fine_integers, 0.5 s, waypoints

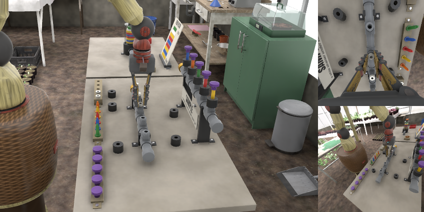R 514 101 109, -1 0 -100, -100 -10 1, 20. Camera 505 -1079 697, 6 89 -46, 100 -5 4
51445,10112,10917,23234,-21051,-146,2029

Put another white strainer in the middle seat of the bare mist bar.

51458,10128,10936,23144,-21092,-33,3443
